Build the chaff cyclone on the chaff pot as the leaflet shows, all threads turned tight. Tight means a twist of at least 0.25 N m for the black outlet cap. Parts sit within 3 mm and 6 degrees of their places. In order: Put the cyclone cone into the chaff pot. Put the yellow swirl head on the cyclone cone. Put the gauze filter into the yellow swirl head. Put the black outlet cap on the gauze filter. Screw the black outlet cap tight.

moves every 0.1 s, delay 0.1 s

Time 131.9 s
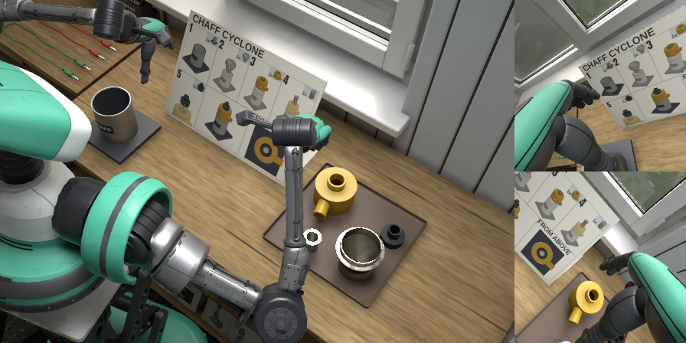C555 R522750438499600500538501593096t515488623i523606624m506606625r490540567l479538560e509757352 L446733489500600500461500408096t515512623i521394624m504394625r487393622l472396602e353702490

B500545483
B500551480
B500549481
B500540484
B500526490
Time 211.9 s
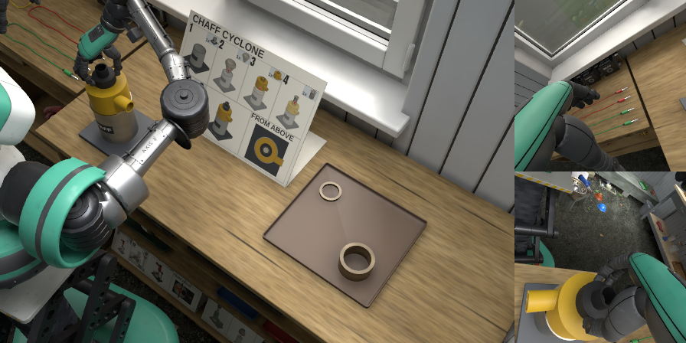C555 R407762505501600500402501479049t515514624i524577625m506579625r490540558l479540552e472723441 L360733529500600500455500411096t515512623i521394624m504394625r487393622l472396602e273721489

R501506502500555501500t502523496i499489499m500489498r499501499l500501499e530487466
R501506502500555500500t502525496i499488499m500488498e522481470
R501506502500554501500m499488498r500501499l500501499e514473474
R501506503500552501500t501524496i498488498r500502499
R502506502500550501500
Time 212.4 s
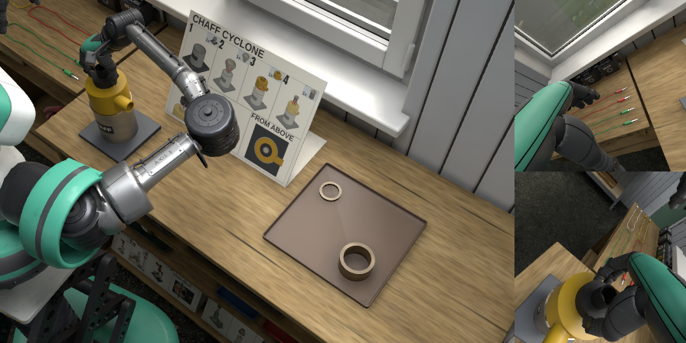C555 R406762505500600500425500566048t516514624i524577625m507578625r490542556l478542551e481712427 L360733529500600500455500411096t515512623i521394624m504394625r487393622l472396602e273720489

R502506502500549500500t500522496i498490498m500490498
R502506502500550500500t500521497i499490499m500491499
R502506502500552500500e476473513
R503506502500553500500t500521497i499491499e470475519
R503506501500554500500e465479523
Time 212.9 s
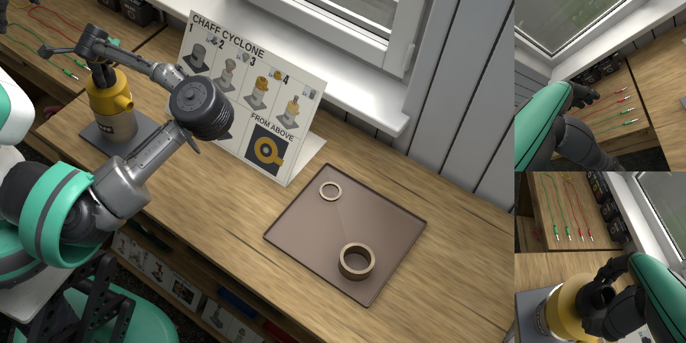C555 R407762506499600500501500600048t516514624i524576625m507578625r490543556l478542551e472698430 L360733529500600500455500411096t515512623i521394624m504394625r487393622l472396602e273721489

R503506501499555500500e460484527
R503506500499555500500t500520497m500492499e457491529
R503506500499555500500e457496528
R503506499499554499500e458502527
R503506498499552499500t500520497i499492499m499493499e462506524
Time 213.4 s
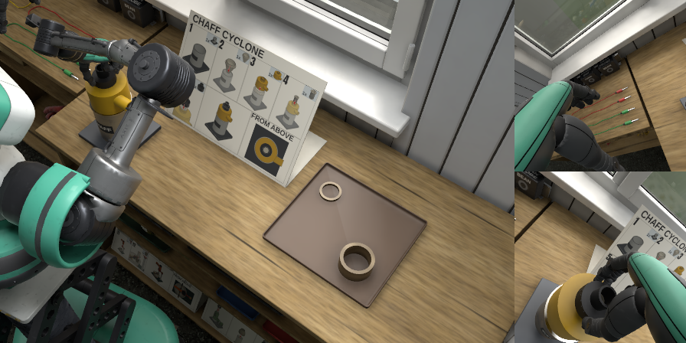C555 R407762506498600501581501558048t516513624i524576625m507577625r490543556l478542551e453693443 L360733529500600500455500411096t515512623i521394624m504394625r487393622l472396602e273721489

R503506498499536499500e475507516
R502506498499516500500e489504507
hold
hold
R502506499
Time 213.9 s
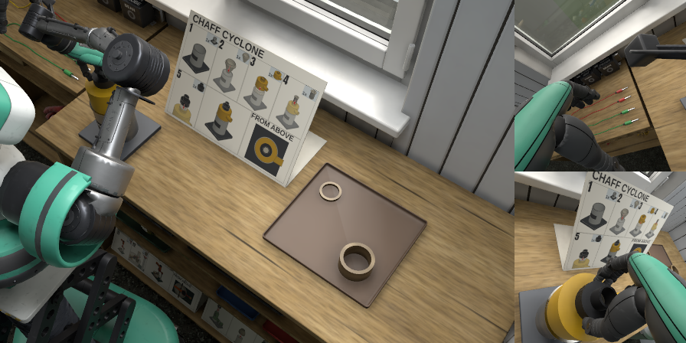C555 R408762506499600501598500521048t515513624i524576625m506577625r490543556l478542551e446694446 L360733530500600500455500411096t515512623i521394624m504394625r487393622l472396602e273721489

hold
R501503498t500511499i499496499m500496499
R499499498t500501500i500499500m500499500
R498496497t500499500i500501500m500501500
Rt500498500i500501500m500501500
R499497499500491500500t500498500i500502500m500502500
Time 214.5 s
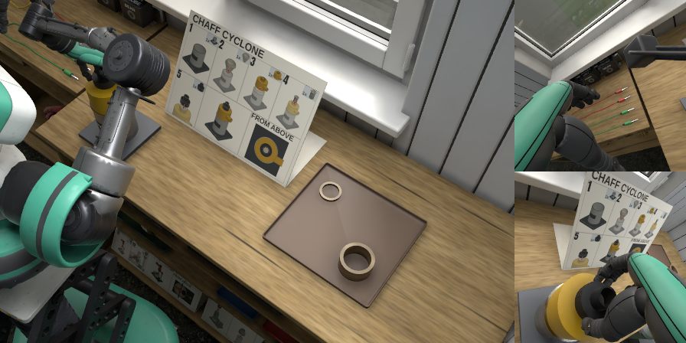C555 R408761506499600501598500521052t516511624i524578625m506579625r490543556l478542551e446694446 L360733530500600500455500411096t515512623i521394624m504394625r487393622l472396602e273721489

R500499500500471500500t500498500i500502500m500502500
R500499500500455500500t500496500i500507500m500506500r500499502l500499501e532495481
R501499500500447499500t499498500m500505500r500499504l501498505
R501499500501446499500i500504500r500497505l500499504
R501500500501446500500r500498506l501498504e544510472
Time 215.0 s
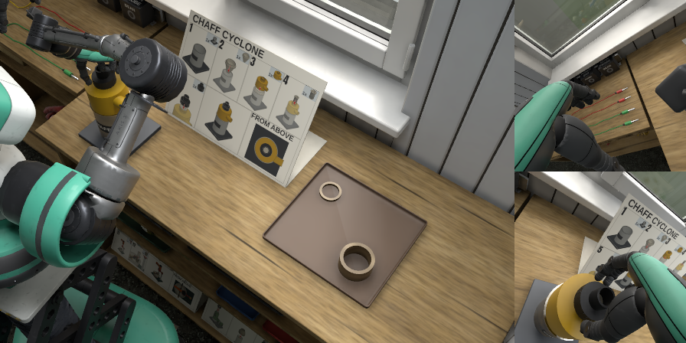C555 R407761506500600500567500574062t515508624i524585625m506585625r490542559l478540554e461693437 L360733530500600500455500411096t515512623i521394624m504394625r487393622l472396602e273721489

R501500500500446500500r500500504l501498503
R501500500500446500500r500501503l501499503
R501500500500447500500r500500502e532524479
R501500500500449500500r500500502
R501500500500450501500l500500501
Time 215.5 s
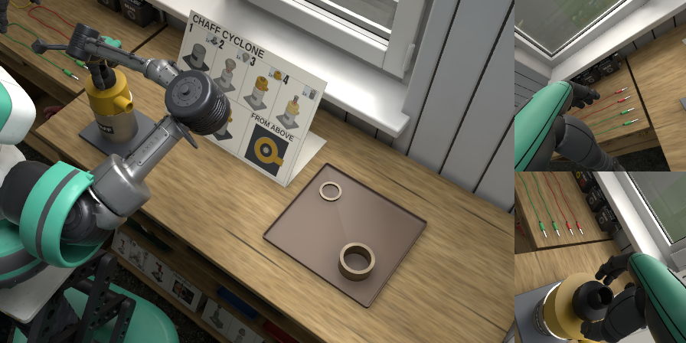C555 R407761505501600499481501598062t515508624i524585625m506585625r490541565l479539558e478703426 L360733530500600500455500411096t515512623i521394624m504394625r487393622l472396602e273721489

R501500500500451501500r500500501l500500501
R501500501500451501500l500500501e507541509
R500500500500449501500
R500501500499447501500
R500500500499446500500
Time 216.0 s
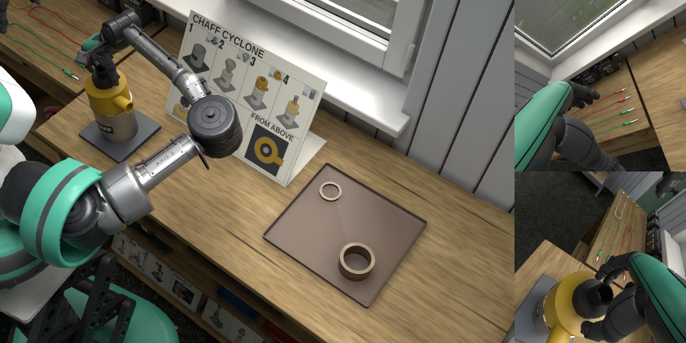C555 R407761505501600500413501549062t515508624i524585625m506585625r490541566l479539559e480721431 L360733530500600500455500411096t515512623i521394624m504394625r487393622l472396602e273721489

R499500500499446500500e472514533
R499500499499446500500
R499500499499446500500e460501534
R499500499500446500500e456495532
R499500500500449500500
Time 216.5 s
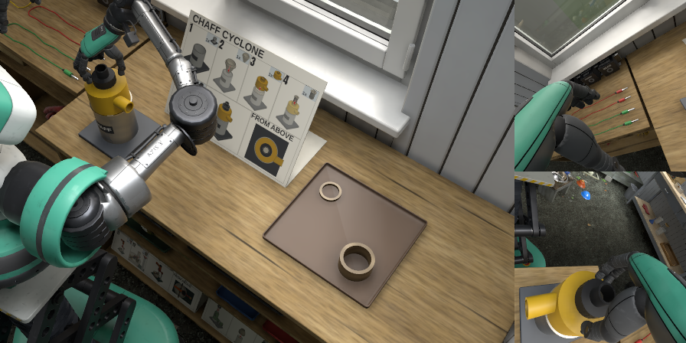C555 R408761505500600500409500459062t515508624i524585625m506585625r490541566l479539559e463724448 L360733530500600500455500411096t515512623i521394624m504394625r487393622l472396602e273721489

R499499499499466499500
R499500499
hold
hold
hold
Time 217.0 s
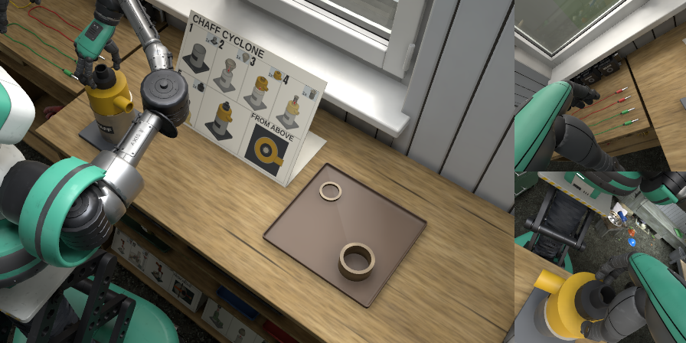C555 R407761505500600500432500427062t515508624i524585625m506585625r490541566l479539559e455723452 L360733530500600500455500411096t515512623i521394624m504394625r487393622l472396602e273720489

Rt500506500i500494500m500494500
Rt500511500i500489500m500489500
Rt500512500i500488500m500488500
Rt500502500i499500500m500499500
R500501500t501514498i499495499m500495498r500500499l500501499
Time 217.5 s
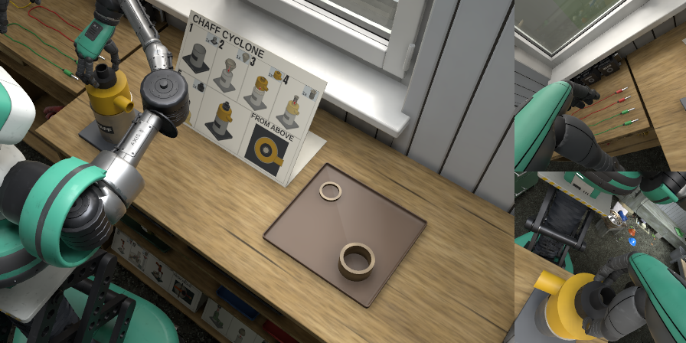C555 R407761505501600500432500427050t515513625i524578626m506578626r490541566l479539559e455723452 L360733530500600500455500411096t515512623i521394624m504394625r487393622l472396602e273720489

R500504500t502529494i498488498m500488496r500500497l501500498
R500506500t503539489i498481496m500482494l501500497
R500508500r500500497l501501497
R500510500t504539488i498480496m499480495r500500497l501500497
R500511500500500500500r500500497l500500498
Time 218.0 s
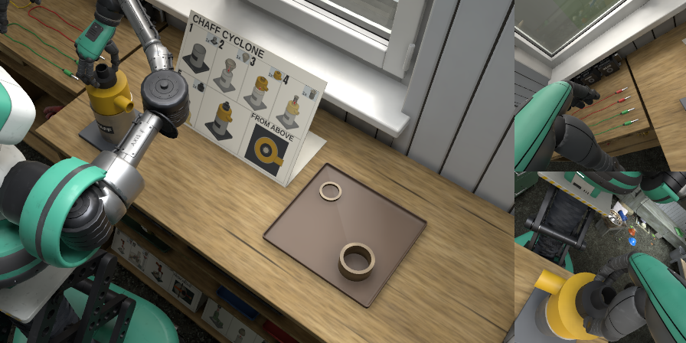C555 R407762505501600500432500427047t514515624i524577625m506578624r490541562l479540556e455724452 L360733529500600500455500411096t515512623i521394624m504394625r487393622l472396602e273720489

R500512500m500481495r500500497l500500498
R500513501
R500514501r500501497l500501498
hold
R501515501
R501516500r499501498l500501499
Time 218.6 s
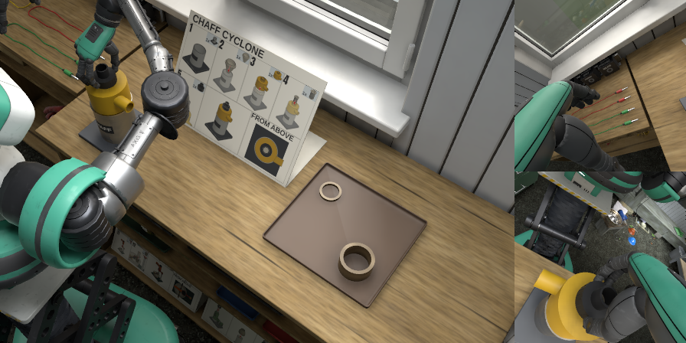C555 R407762505500600501432501427047t515514624i524576625m506577624r490541557l479540552e455724452 L360733529500600500455500411096t515512623i521394624m504394625r487393622l472396602e273720489

R500518500
R500518500
R500517501499507499500
R501515501499519499500
R501515501499529500500
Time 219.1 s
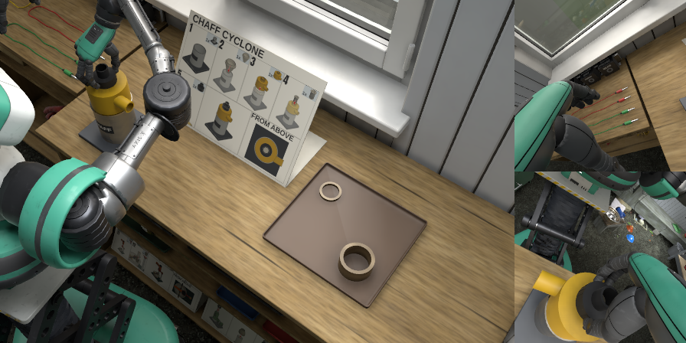C555 R407762505501600501424501435047t514513624i524575625m506576623r490542556l478541551e458725451 L360733529500600500455500411096t515512623i521394624m504394625r487393622l472396602e273721489

R501514501499534500500
R501514501499533500500
R502515501499530500500
R502515501499527500500
R502515501499526500500
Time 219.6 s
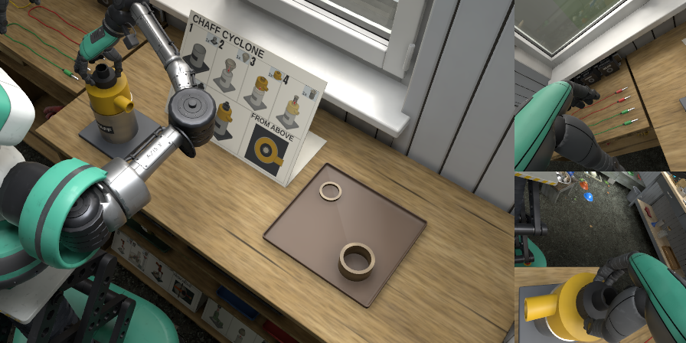C555 R407762505500600501402500482047t513513624i524575625m506576623r490542556l478541551e471727442 L360733529500600500455500411096t515512623i521394624m504394625r487393622l472396602e273721489

R502516501499526500500
R502516501499527500500
R502516501498527499500
R502517501498527499500
R502517502498522500500
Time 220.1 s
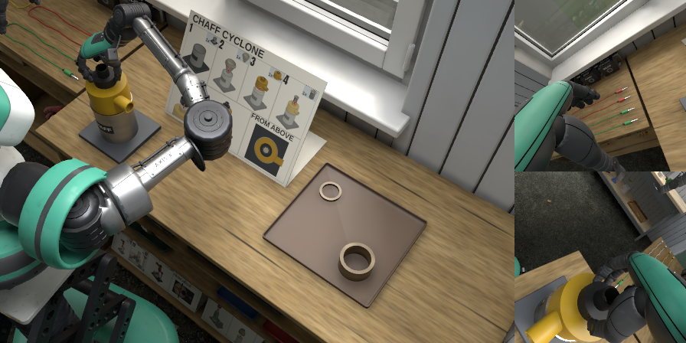C555 R406763505500600501404500526047t507514623i525574625m507577623r490542556l478541551e478727434 L360733529500600501455501411096t515512623i521394624m504394625r487393622l472396602e273720489

hold
hold
R503516502t513539490r500501499
hold
R503516502498500499500
R503516503499489499500
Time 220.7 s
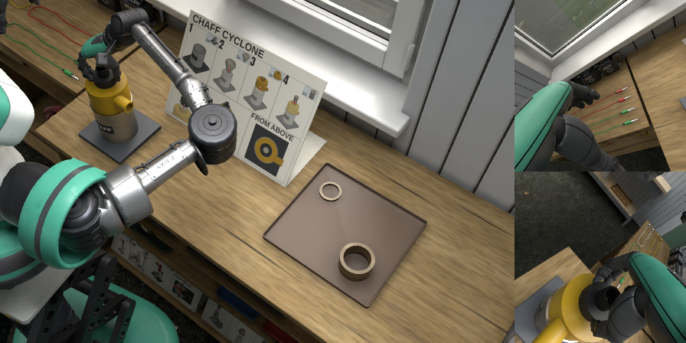C555 R406763504499600501406499535046t504515623i525574625m508578624r490543556l478541551e480726432 L360733529500600501455501411096t515512623i521394624m504394625r487393622l472396602e273720489

R503516503498479498500
R503513503498482499500
R502510502498492499500
R502507501e500498500
R502505501
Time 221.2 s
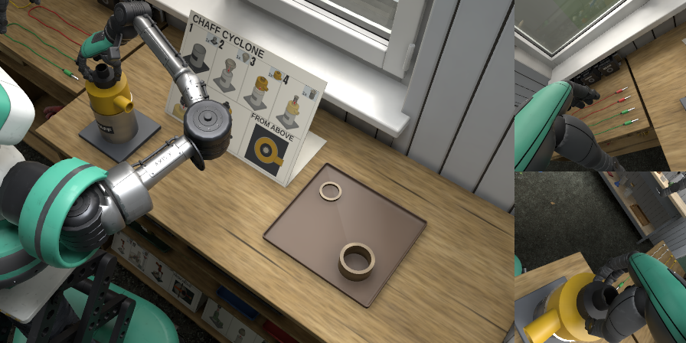C555 R406762505500600501401500515047t512514624i525575625m506577624r490543556l478541551e477727436 L360733529500600500455500411096t515512623i521394624m504394625r487393622l472396602e273721489

R502505501
R502505501
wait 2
R501503500t503521497i498491499m500490498
R501500500499499499500t500499500i500499500m500499500
R501492500i500501500m500501500
R501482500500499500500t500499500i500501500m500501500
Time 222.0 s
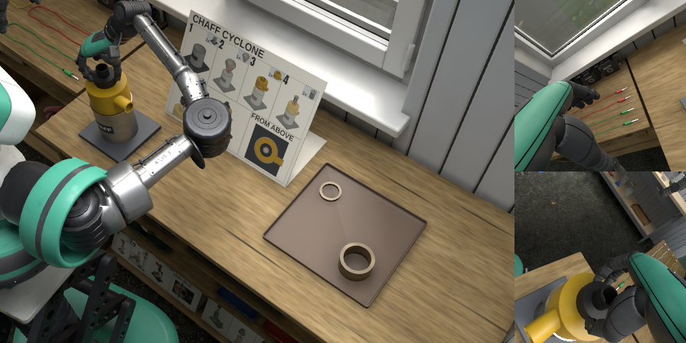C555 R407762505500600499401500514050t512512624i525577625m506578624r490543556l478541551e476726437 L360733530500600500455500411096t515512623i521394624m504394625r487393622l472396602e273721489

R500466499t500499500i500502500m500502500
R498455496500498500500t500498500i500502500m500502500
R491450489500494500500t501493500i500508500m500509501r500500503l500499502e492476504
R484451481500488500500t502491500i499511500m500512501r500499503l501498505
R477459470500481499500t502493500m500509500r500498507l500499504
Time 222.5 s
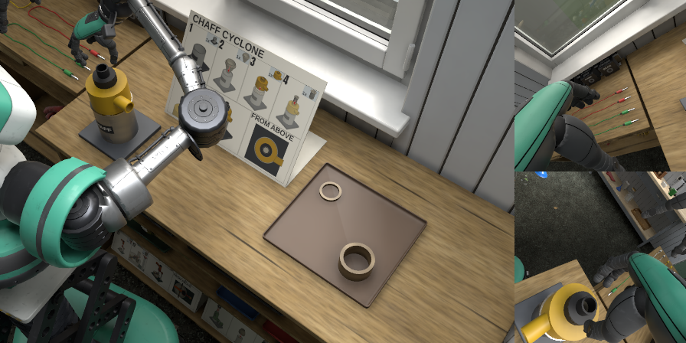C555 R405743503500600500400500508061t512508624i525583626m506585625r490542557l478541552e473717438 L360733530500600500455500411096t515512623i521394624m504394625r487393622l472396602e273721489

R472469463499477499500t502497500i499505500m500503500r500499503
R471478462499476500500r500500502l500500502e487491509
R473483466499478500500r500500502e488493508
R480487474500483500500r500500503e490493506
R486492482500489500500r500500502l501500502
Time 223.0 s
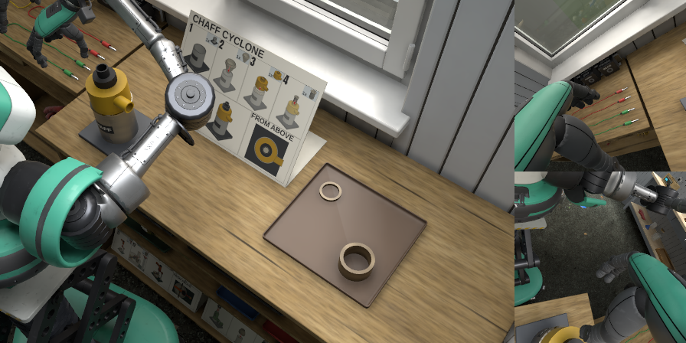C555 R392729486501600500404501471072t515503624i524590626m506590625r490541563l478540557e467713443 L360733530500600500455500411096t515512623i521394624m504394625r487393622l472396602e273721489

R493495491r500500502
R498500496499498500500
Rl500500501
Rr500499501
hold
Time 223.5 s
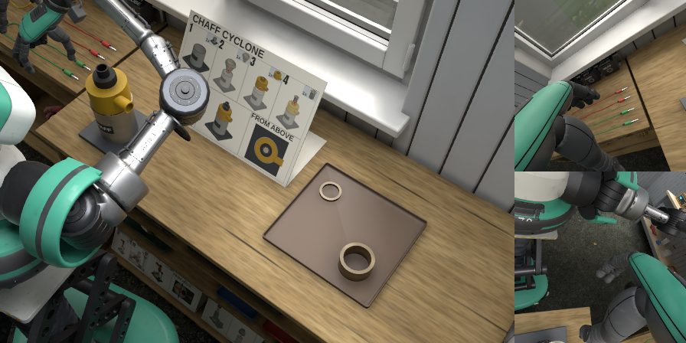C555 R389727482501600500407501464072t515503624i524590626m506590625r490541565l479539559e466712443 L360733530500600500455500411096t515512623i521394624m504394625r487393622l472396602e273721489

hold
hold
hold
hold
hold
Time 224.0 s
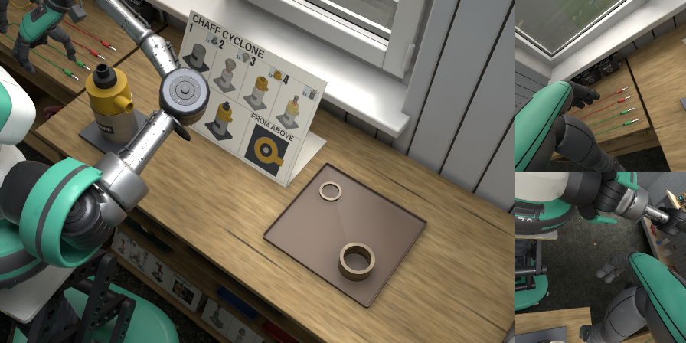C555 R389727482501600500407501464072t515503624i524590626m506590625r490540566l478539559e466712443 L360733530500600500455500411096t515512623i521394624m504394625r487393622l472396602e273721489

hold
hold
hold
hold
hold
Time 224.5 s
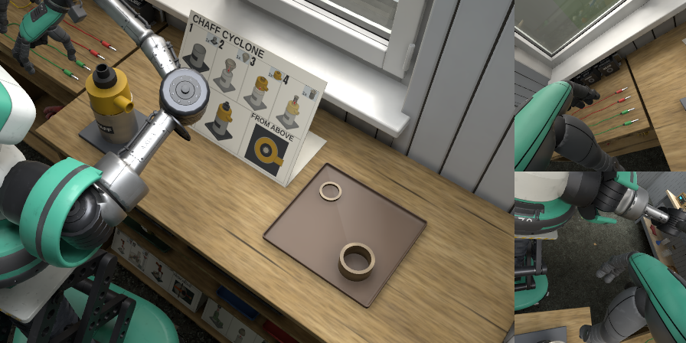C555 R389727482501600500407501464072t515503624i524590626m506590625r490540566l478539559e466712443 L360733530500600500455500411096t515512623i521394624m504394625r487393622l472396602e273721489

done
